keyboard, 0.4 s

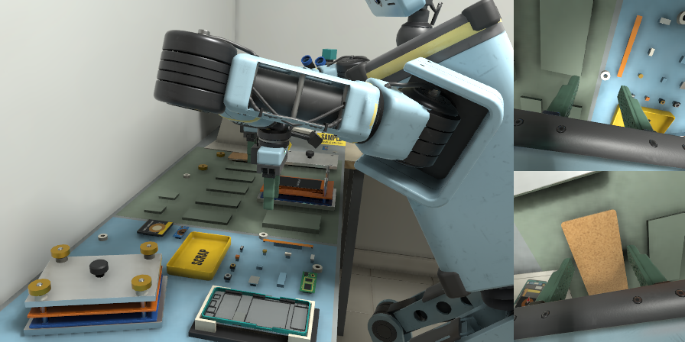R 4 441 1344, 0 100 0, -21 0 -98, 75. L 44 370 838, 0 100 -1, -21 0 -98, 55. Base. Camera 1221, 1 35 94, 100 -3 0

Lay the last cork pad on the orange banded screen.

R> r9 x18 L> r4
